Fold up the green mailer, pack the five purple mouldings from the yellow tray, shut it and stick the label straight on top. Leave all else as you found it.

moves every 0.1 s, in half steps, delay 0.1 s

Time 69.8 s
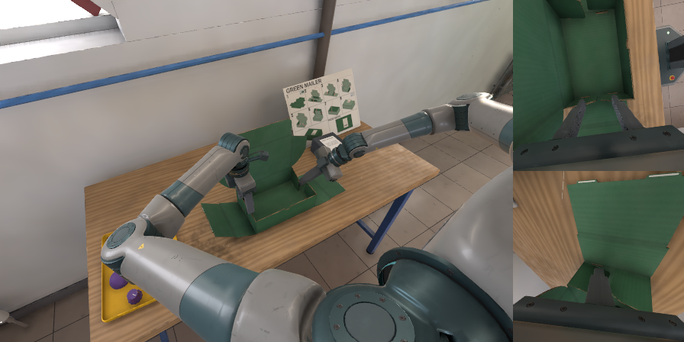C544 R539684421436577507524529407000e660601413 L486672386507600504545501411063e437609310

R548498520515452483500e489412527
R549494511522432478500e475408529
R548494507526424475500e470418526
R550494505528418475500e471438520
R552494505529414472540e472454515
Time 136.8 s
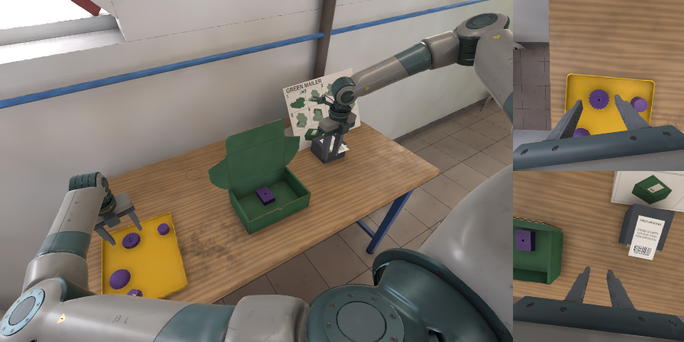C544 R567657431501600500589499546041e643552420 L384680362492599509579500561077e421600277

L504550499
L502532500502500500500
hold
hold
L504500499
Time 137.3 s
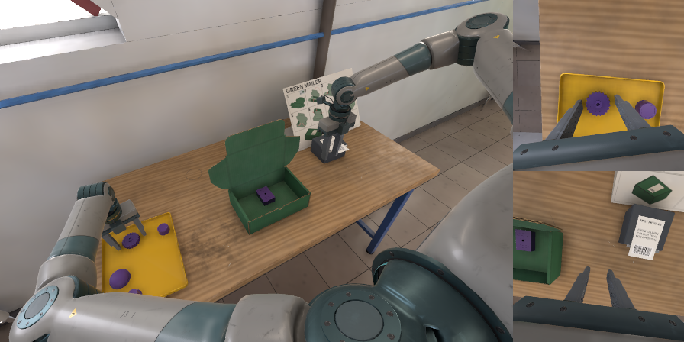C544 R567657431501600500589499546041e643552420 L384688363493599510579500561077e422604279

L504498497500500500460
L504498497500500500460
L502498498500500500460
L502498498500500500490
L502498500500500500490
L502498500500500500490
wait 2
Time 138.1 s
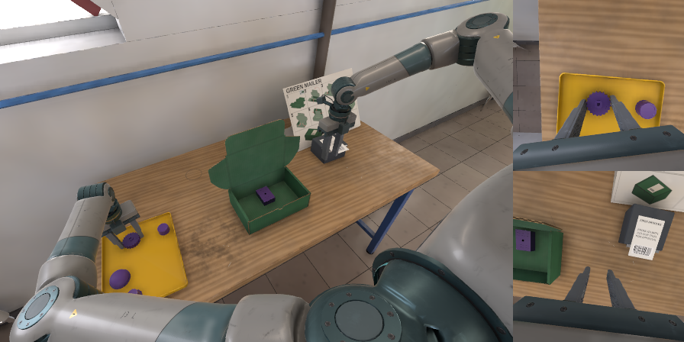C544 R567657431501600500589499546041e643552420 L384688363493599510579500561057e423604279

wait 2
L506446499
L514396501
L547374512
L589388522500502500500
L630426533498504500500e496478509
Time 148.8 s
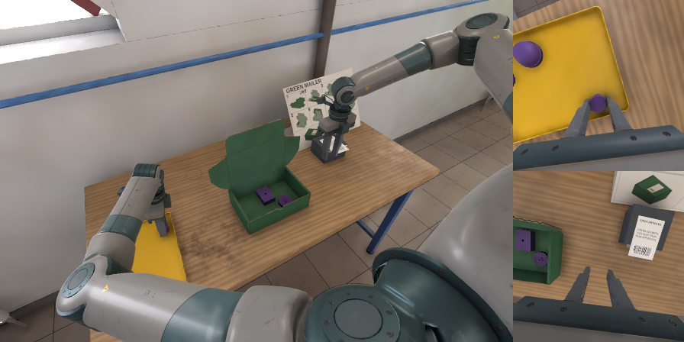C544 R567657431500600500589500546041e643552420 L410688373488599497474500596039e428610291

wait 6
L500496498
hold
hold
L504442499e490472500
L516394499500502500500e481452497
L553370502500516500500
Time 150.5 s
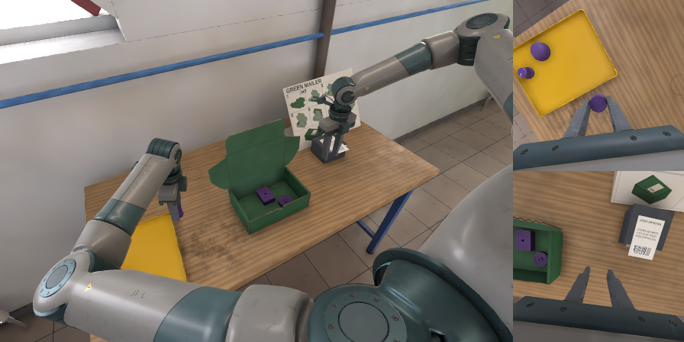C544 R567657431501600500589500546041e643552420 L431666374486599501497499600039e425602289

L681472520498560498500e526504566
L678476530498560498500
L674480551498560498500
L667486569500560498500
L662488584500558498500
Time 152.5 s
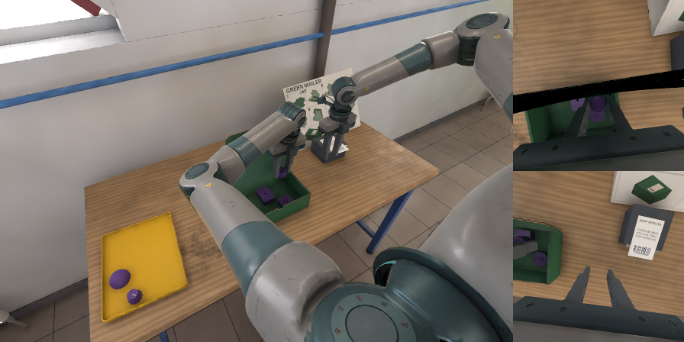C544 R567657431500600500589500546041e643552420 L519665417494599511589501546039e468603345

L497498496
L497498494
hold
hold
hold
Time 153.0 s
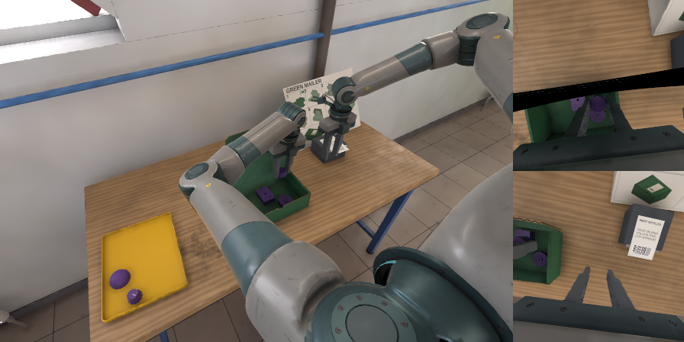C544 R567657431500600500589500546041e643552420 L519665417494599511589501546039e468603345

L498538500e506516497
L498578500500498498500e511536492
L498608500e516552487
L500608500e517554485
L500590498
L500568498
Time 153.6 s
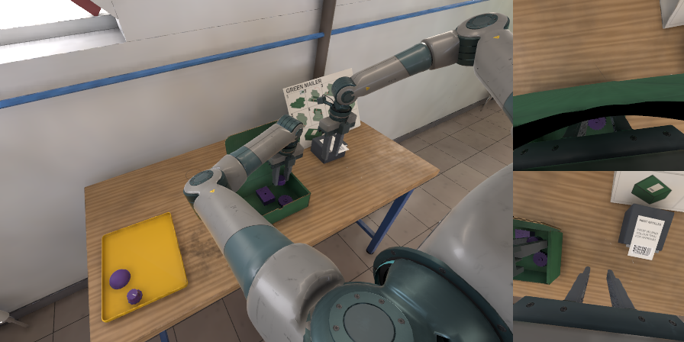C544 R567657431500600500589500546041e643552420 L518678417495599510589500546039e469609343

L500544498
L500526498
L500514498
L500506498502500500512
hold
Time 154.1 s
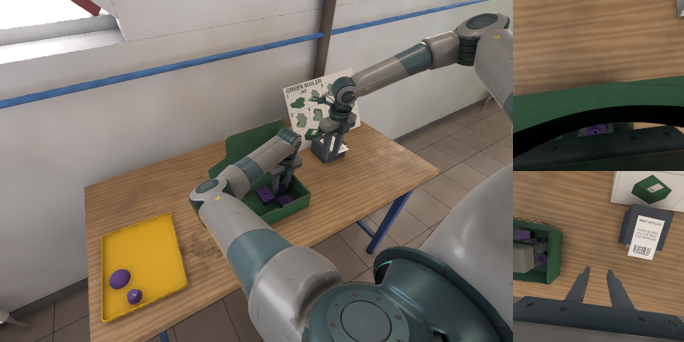C544 R567657431500600500589500546041e643552420 L519688417495599510589500546039e471614342

hold
hold
hold
hold
L502440491
L505384483
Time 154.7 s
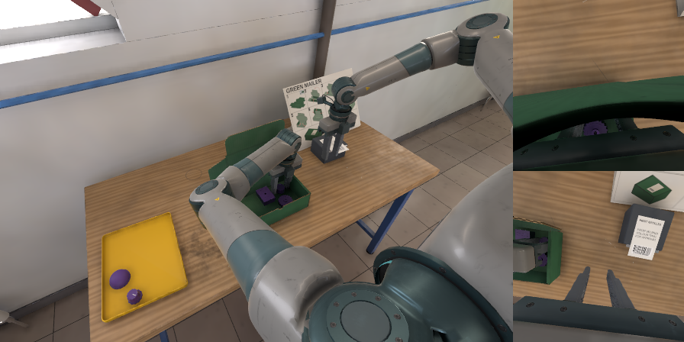C544 R567657431500600500589500546041e643552420 L519689417495599511589500546051e471615342

L502334477e464422515
L490328465500498500500e457416510
L449362446498488500500
L407408424498478500526
L367456407498468500500
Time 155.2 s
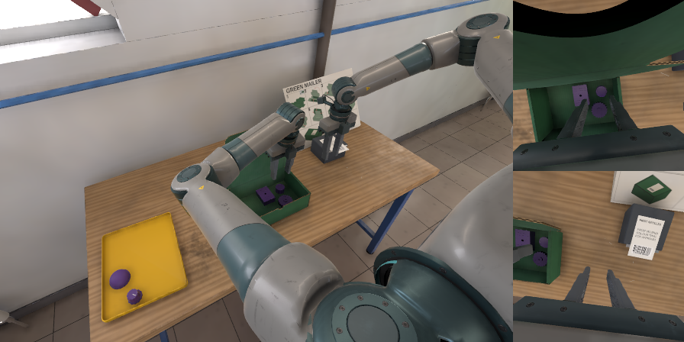C544 R567657431500600500589500546041e643552420 L516661412494599512587499549051e464603342

L347486398498464500500
L338504396498464498500e389504382
L338512396498464500500e393502373
L338514396498464500500e403498369
L340514395498464500500e412498364
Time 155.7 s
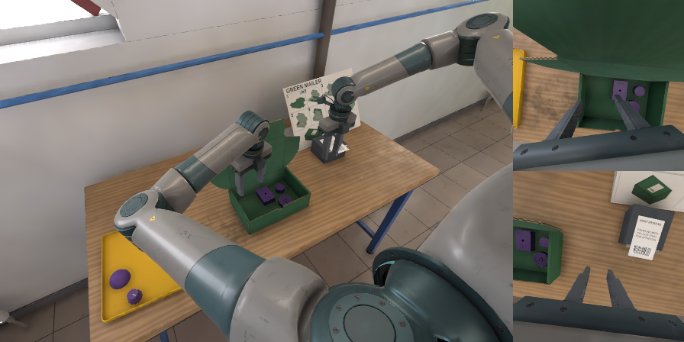C544 R567657431500600500589500546041e643552420 L486659393492599510574499568077e442602322

L341512397498462500500e422494364
L341514397500464500500e430490360
L341514397500464500500
L341514397500464500500
L343514397498464500500
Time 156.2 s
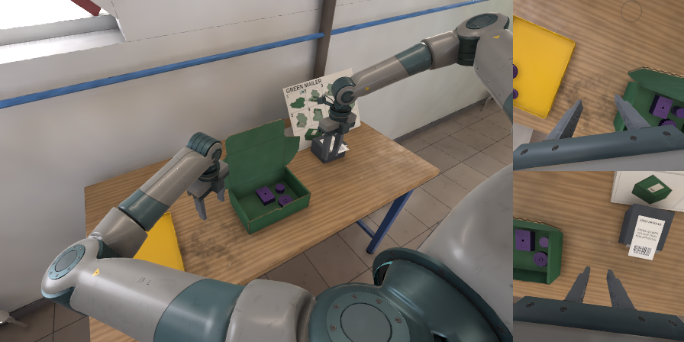C544 R567657431500600500589500546041e643552420 L455662373490599507555499584077e426601294

L341512397498464500500
L341512397498464500500
L341512397500464502500e479470386
L343514397500464502500e485470395
L343512397500464502500e489468406
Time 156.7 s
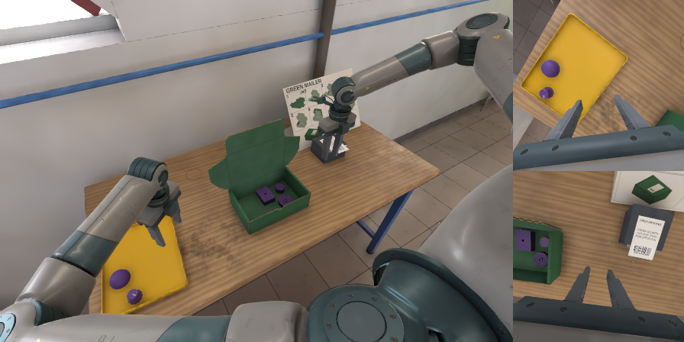C544 R567657431500600500589500546041e643552420 L423665353489599504532500595077e419597268

L343514397500464502500
L347518400500464502500
L366544413500468500500
L394568430500474502500
L433562455
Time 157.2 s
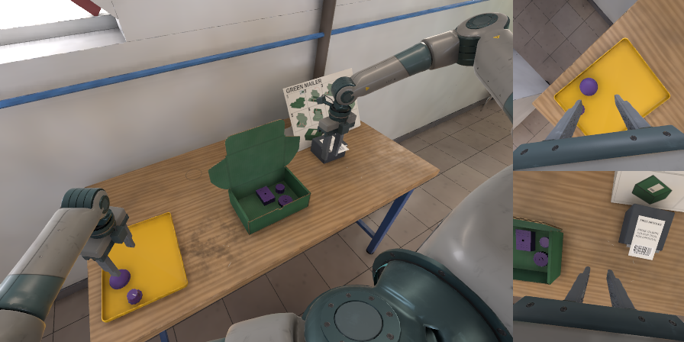C544 R567657430500600500589500546041e643552420 L394670334489599501509500600077e418592250

L467540476
hold
hold
hold
hold
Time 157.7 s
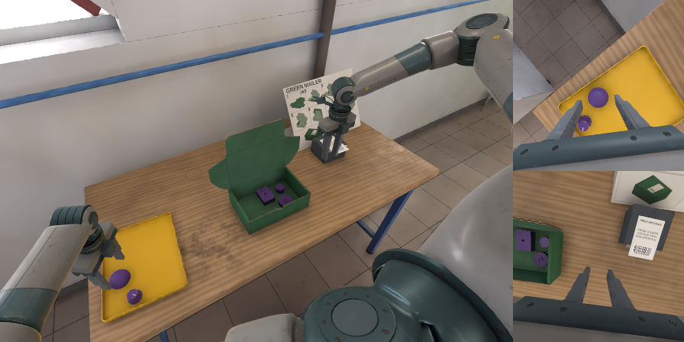C544 R567657431501600500589499546041e643552420 L387677330488599501504500600077e418593248

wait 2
L504496501
L505496505
hold
L505496503
hold
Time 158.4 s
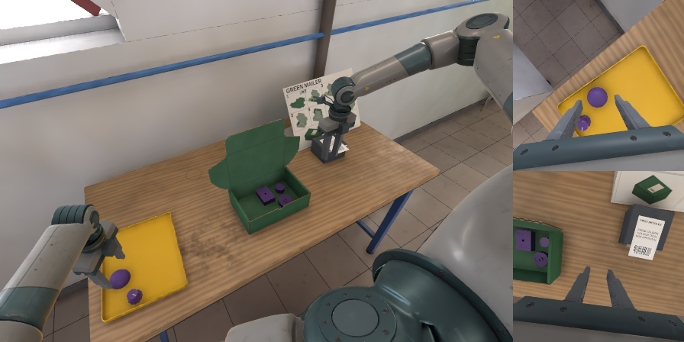C544 R567657431501600500589499546041e643552420 L388677330488599501504500600077e418594249

hold
L503516495
L503536495
L505554495
L504556497
L504546497
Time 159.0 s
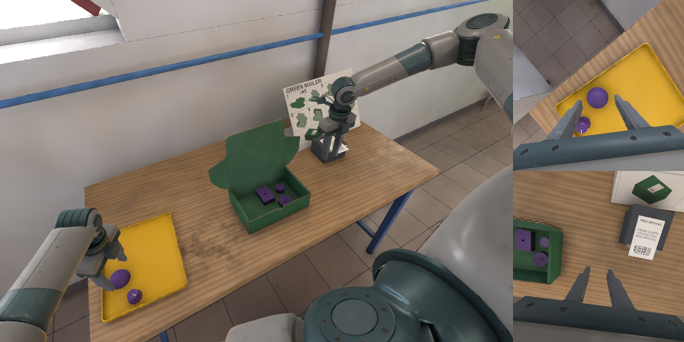C544 R567657431501600500589499546041e643552420 L388681330488599501504500600077e418595249

L502530500500500500500
L502516500
hold
hold
L502498500500500500460
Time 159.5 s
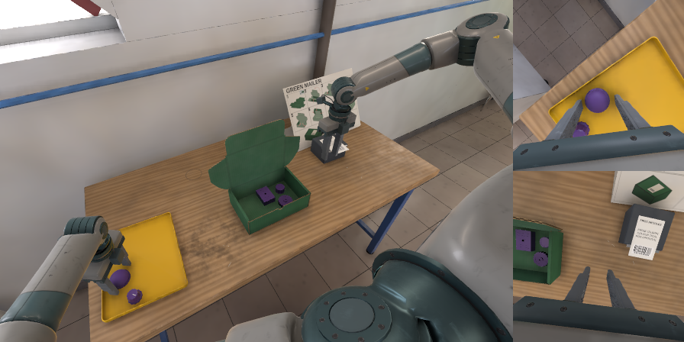C544 R567657431501600500589499546041e643552420 L388688330488599501504500600077e419598250

L502496500500500500460
L502496500500500500460
L502496500500500500490
L504496497500500500490
L504498497500500500490
hold
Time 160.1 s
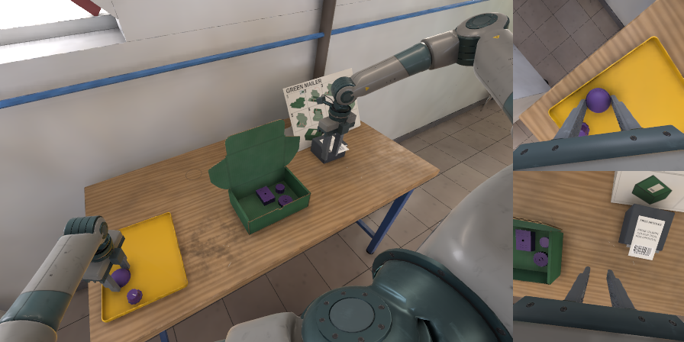C544 R567657431501600500589499546041e643552420 L388688330488599501504500600059e419598250

L502498500
hold
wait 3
L504442501e494474499
L513392506
L549370524500512500500
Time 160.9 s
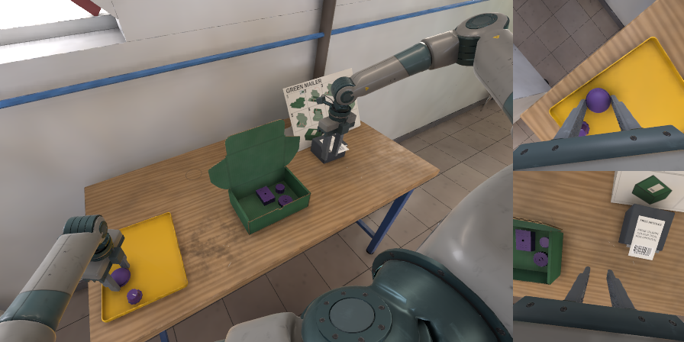C544 R566657431501600500589499546041e643552420 L388685330488599501504500600059e419598250

L592390544500524500500
L628426564498536500500
L649454578498540500500
L658472583498544498500e502520575
L662478586500544498500e504520587
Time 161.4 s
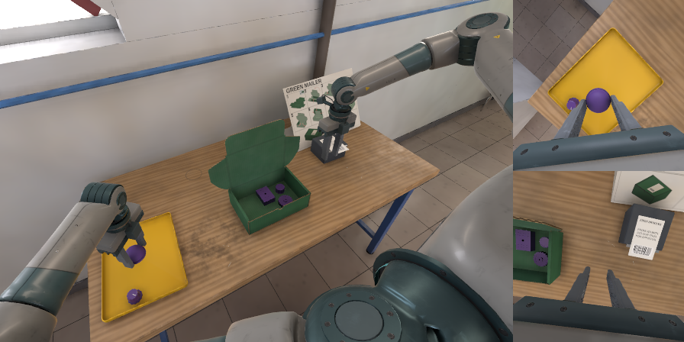C544 R567657431501600500589499546041e643552420 L407668341488599503523500597059e418593252

L662480584500544498500
L664480584500544500500
L664482584502544500500
L664482584502546500500
L664482584500544498500e532524628
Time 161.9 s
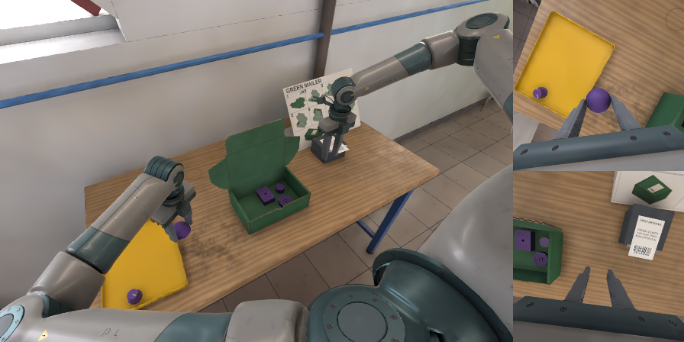C544 R567657431501600500589499546041e643552420 L439664358489599506550500586059e419597270

L664480584500544498500e542520639
L664480584500544498500e548516640
L662480584500546500500e559516642
L662482584502546500500e567512640
L660484582502544500500
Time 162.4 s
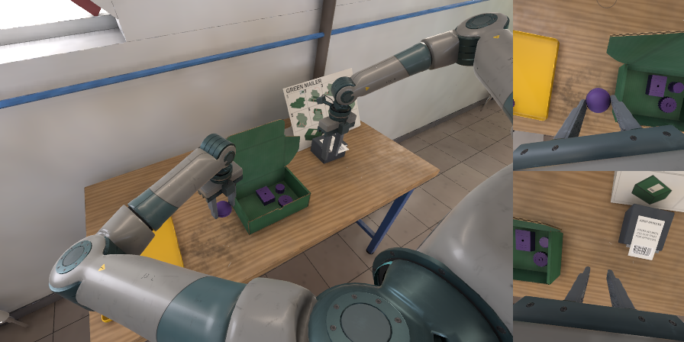C544 R567657431501600500589499546041e643552420 L471661375492599509574500567059e427602296

L648506574502540500500
L628524564502534500500
L587528541500524500500
hold
L517506505
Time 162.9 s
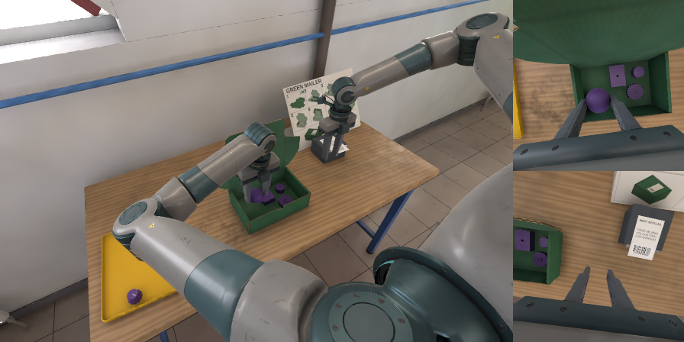C544 R567657431500600500589500546041e643552420 L496663388494599510588501547059e441605319

hold
hold
hold
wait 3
L497498494
hold
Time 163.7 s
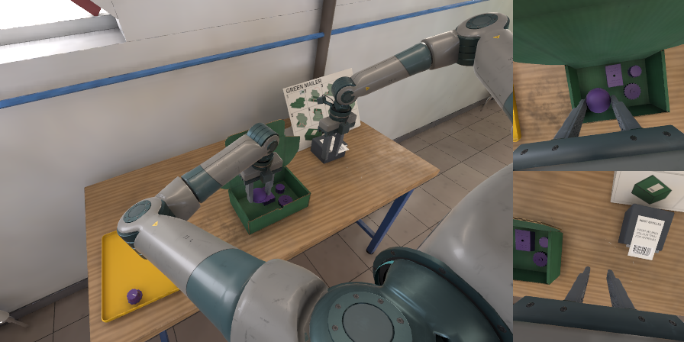C544 R567657431500600500589500546041e643552420 L497664388494599510589500546059e442606320

hold
hold
hold
L502542498
L502584500502500500500
L502612498
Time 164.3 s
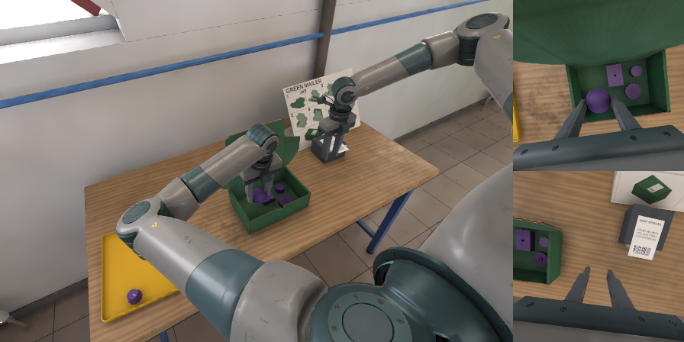C544 R567657431500600500589500546041e643552420 L497665388494599510589500546059e442606320

L500612500e515552483
L500590498
L500570498
L500544498
L502528498
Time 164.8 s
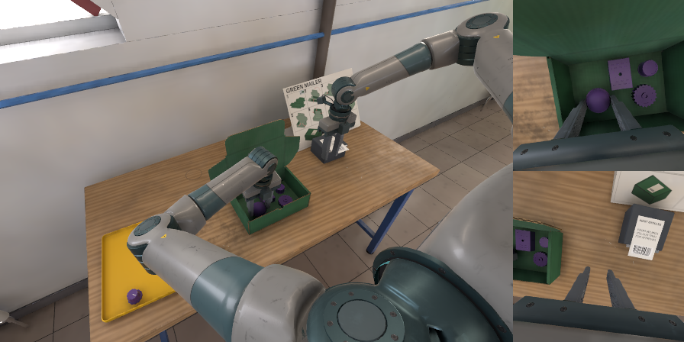C544 R567657431500600500589500546041e643552420 L497685388494599511589500546059e445616317

hold
L500504498500500500512
L500500498
hold
hold
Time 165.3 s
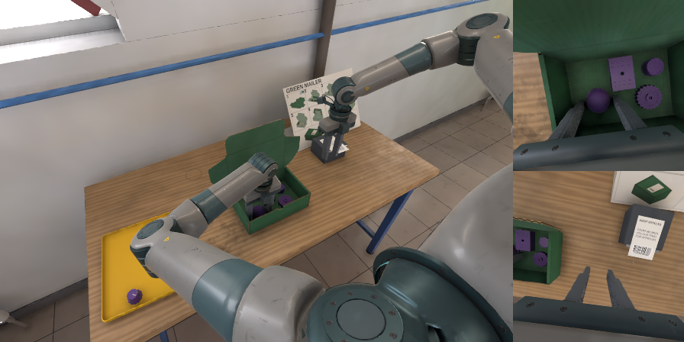C544 R567657431500600500589500546041e643552420 L497689388494599511589500546071e445618316

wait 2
L500444498
L500390498
L495344497e473424521
L487336486e468414516
L456364461500498500500
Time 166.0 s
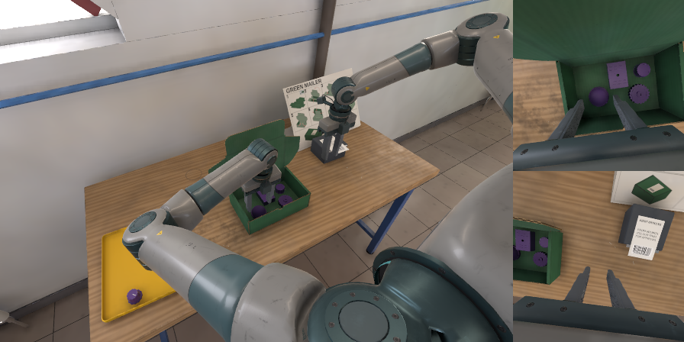C544 R567657431500600500589500546041e643552420 L496673388495599511589500546071e443612318

L421402435500496500488
L388452411498494500500
L369484398498492500500
L362508391498492498500
L360514392500492500500
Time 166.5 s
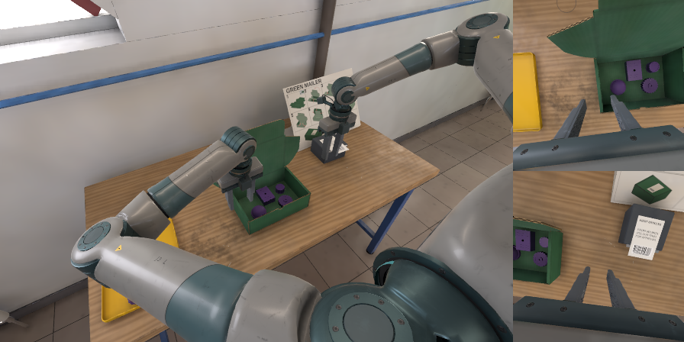C544 R567657431500600500589500546041e643552420 L479658375494599511587500549059e431601305

L362516391500492500500
L362518391498492500500e452468340
L362516391498492500500
L362518391498492500500
L362516391500492500500
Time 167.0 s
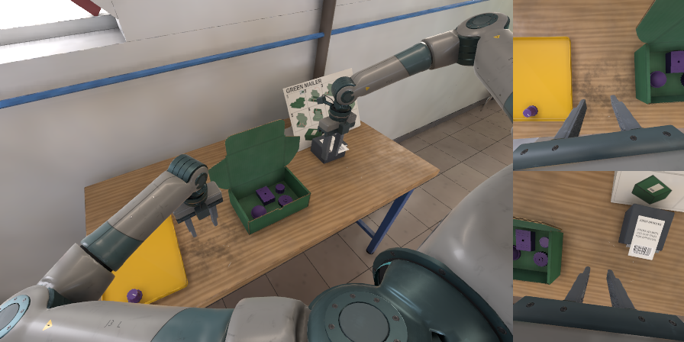C544 R567657431500600500589500546041e643552420 L452662354494599511584499554059e419597273

L362516391500492500500
L362516391500492502500
L362516391500492502500
L362516393500492502500
L365522395
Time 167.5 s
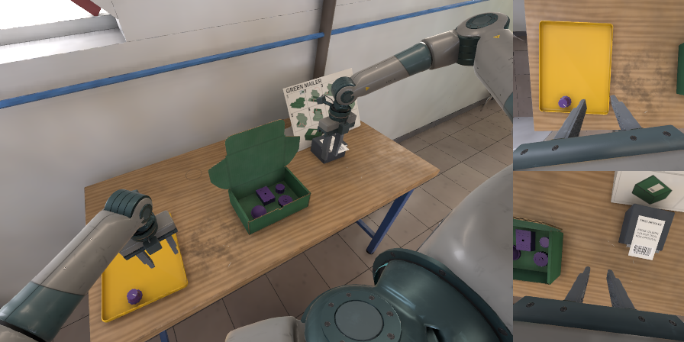C544 R567657431500600500589500546041e643552420 L424666333494599510581499558059e418588244

L384548410500494500500
L409570427
L445564453500496502500
L471540475
hold
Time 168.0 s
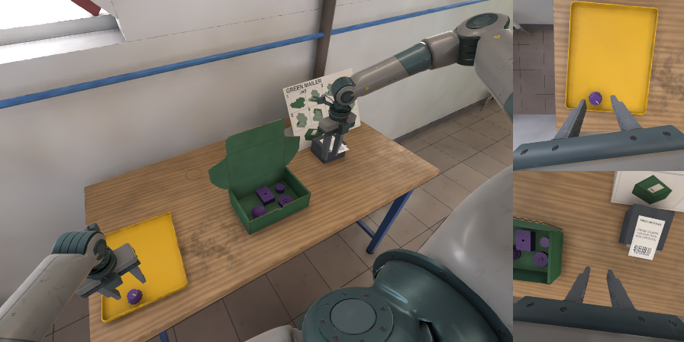C544 R567657431501600500589499546041e643552420 L404676317494599510580499561059e420584230

hold
hold
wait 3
L504496501
L507496503
hold
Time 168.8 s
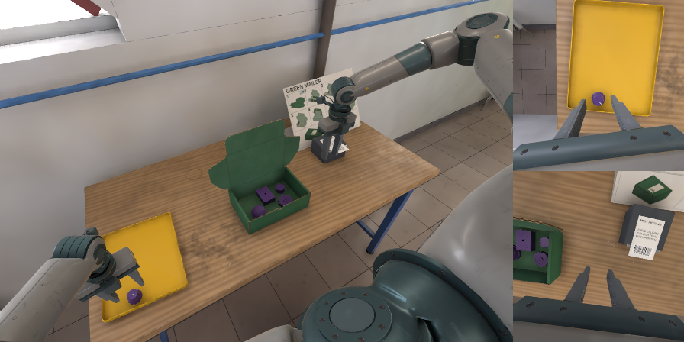C544 R567657431501600500589499546041e643552420 L404677317493599510579500561059e420584229

hold
hold
hold
L501516496
L501536494498500500500
L501554494
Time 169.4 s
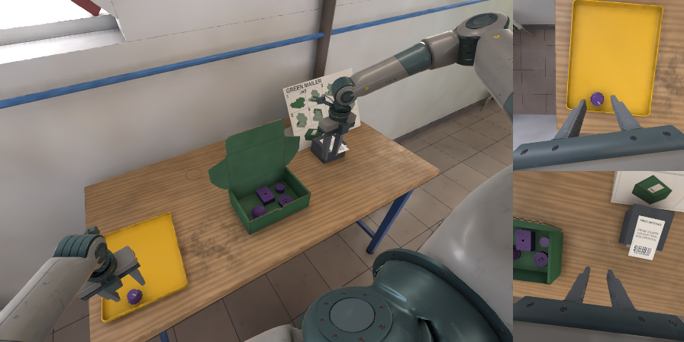C544 R567657431501600500589499546041e643552420 L404677317493599510579500561059e420584230

L501556496e498520521
L501546496
L502530498
L502516500
hold
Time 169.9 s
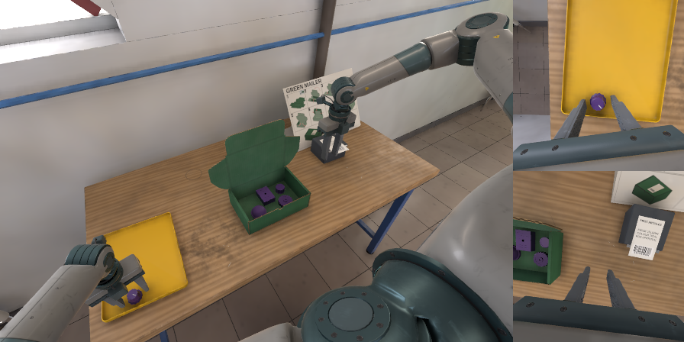C544 R567657431501600500589499546041e643552420 L404687316493599509579500561059e420587232

L502502500
L502498498500500500460
L502498498500500500460
L502496498500500500460
L504498499500500500490
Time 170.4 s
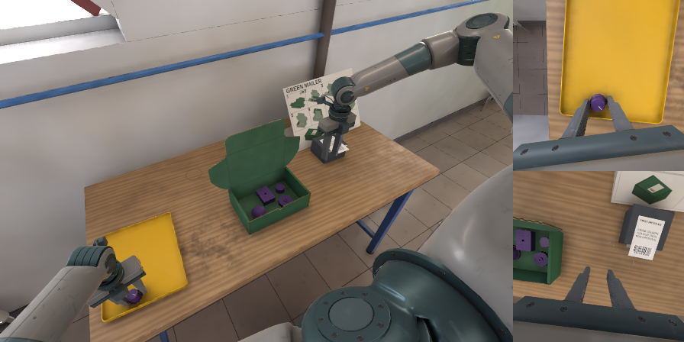C544 R567657431501600500589499546041e643552420 L404688316493599509579500561040e420588232

L504498499500500500490
L504498499500500500490
hold
L502496500
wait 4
L504444501
L512396508
L537374534500502500500
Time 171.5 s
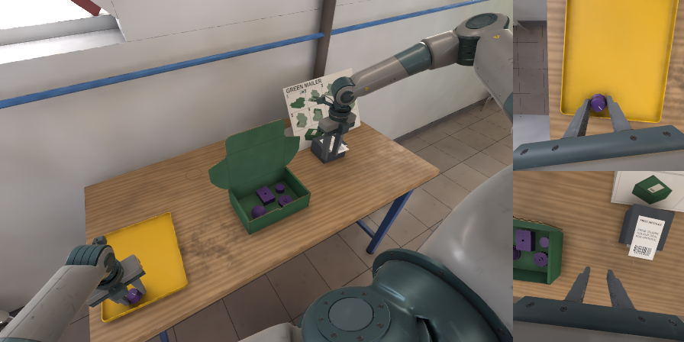C544 R566657431501600500589499546041e643552420 L404685317493599509579500561040e420587232

L568388563500504500500
L598424592500506500500
L614454609500508500500e486534600
L621472618500508500500e488540622
L626478619500508500500
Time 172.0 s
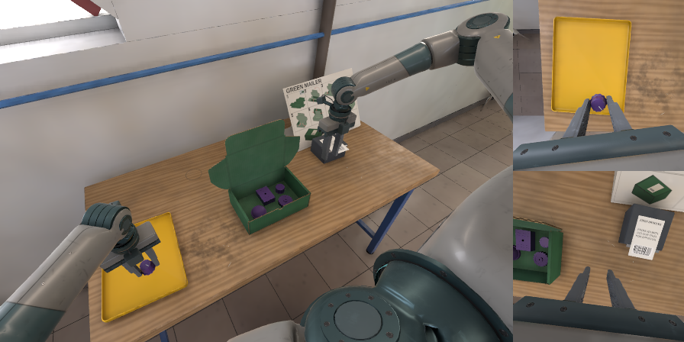C544 R567657431501600500589499546041e643552420 L419668331493599510581500559040e418587238

L628480619500508500500
L628480619500508500500
L628480621500508500500
L628480621500508500500
L628480621502508500500
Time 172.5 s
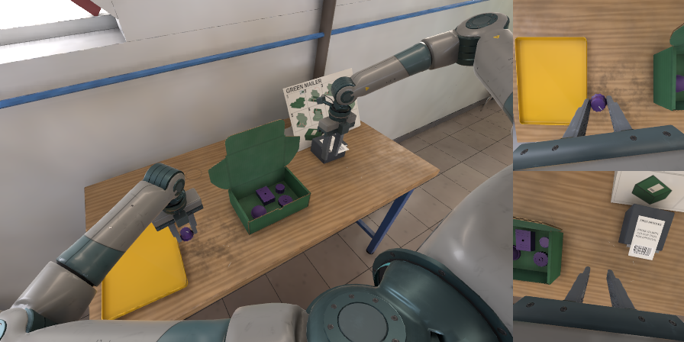C544 R567657431501600500589499546041e643552420 L443664355494599510584500554040e418595265

L628482621502508500500e544524661
L628480621502508500500e554516663
L628480619502508500500e564512661
L628480619502508500500e574510657
L625486617500508500500e583508652
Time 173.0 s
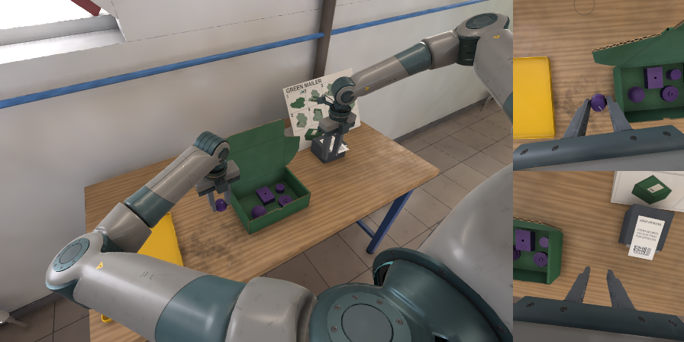C544 R567657431501600500589499546041e643552420 L467661379494599510587500550040e426600296

L608504614502506500500e586514635
L586526604502506500500e581516611
L554528573
L528520540
hold
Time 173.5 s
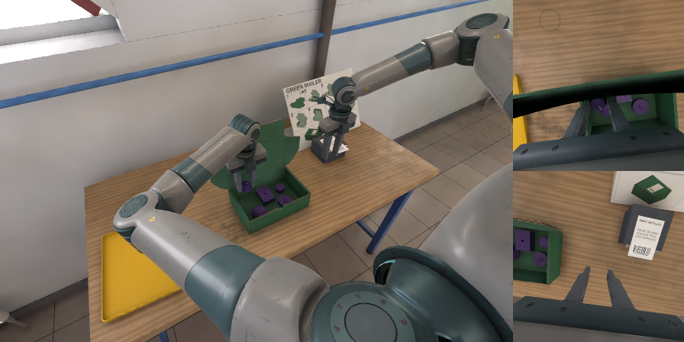C544 R567657431500600500589500546041e643552420 L486664400495599510589500546040e441602321

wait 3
L500498498
hold
L499498496
L497498494
hold
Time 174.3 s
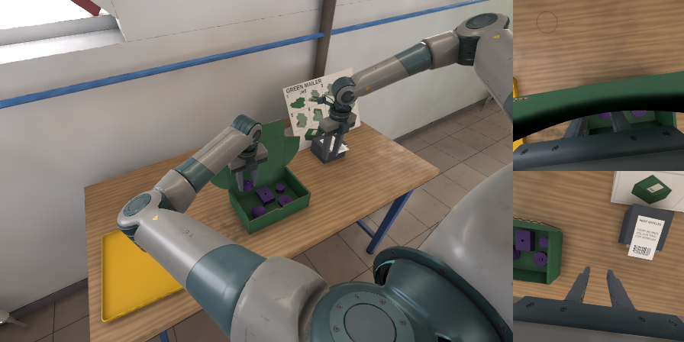C544 R567657431500600500589500546041e643552420 L486664401495599511589499546040e443603322

hold
hold
hold
L501540496498500502500
L501580496
L501610496
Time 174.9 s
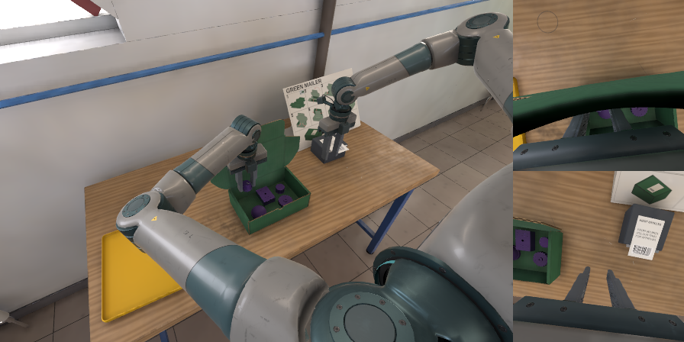C544 R567657431500600500589500546041e643552420 L486665400495599511589500546040e442603322

L500610498
L501590496
L502568498
L502544498
L499528496
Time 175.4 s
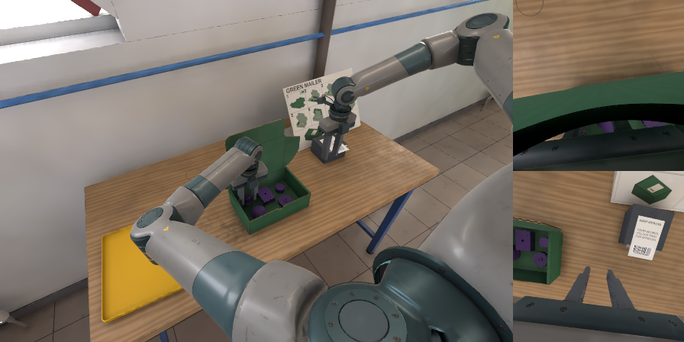C544 R567657431500600500589500546041e643552420 L486685400494599510589501546040e446613320

L500514498
L500506498500498500512
L500500498
hold
hold
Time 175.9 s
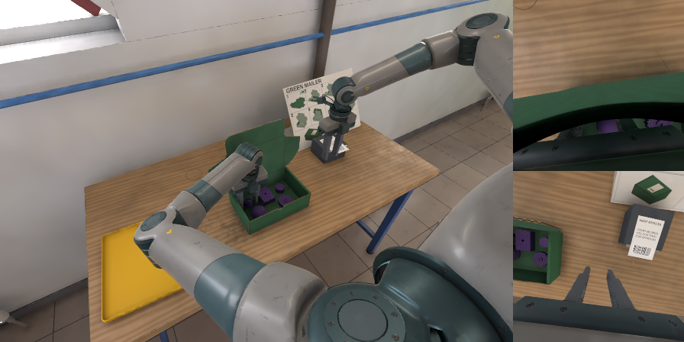C544 R567657431500600500589500546041e643552420 L486689400494599510589501546052e447615320

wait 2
L501454496e491476508
L504410489e481456508
L513376473e470442503
L526370453
L535372435
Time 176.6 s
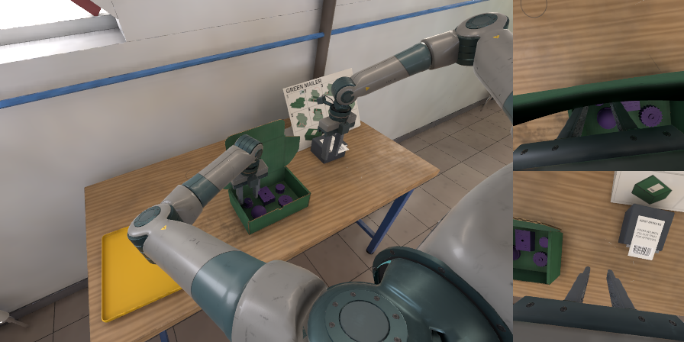C544 R567657431500600500589500546041e643552420 L487678399494599510588501547052e444610320

L536382430
L526414444
L516452467
R500498498
L503494493
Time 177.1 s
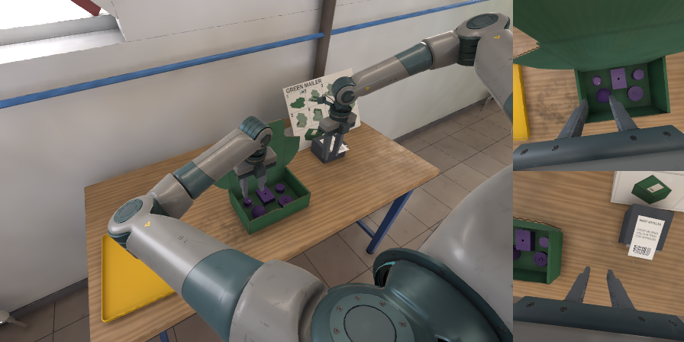C544 R567657431500600500589500546041e643552420 L492658389494599511588501547052e440602319

hold
hold
B499500499
B491504499
B477510499
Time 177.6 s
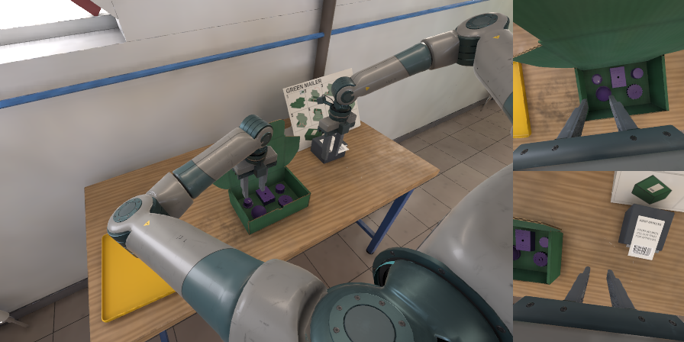C544 R567657431500600500589500546041e643552420 L493658388494599510588501547052e440602319

B463515498
B457518497
B459517498
B470513499
B486506499
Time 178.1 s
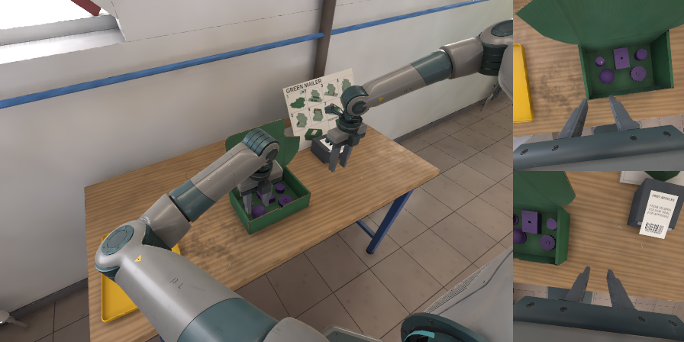C544 R570656411500600501589500546041e646552401 L495657369494599511589501546052e442602302

hold
hold
hold
hold
hold
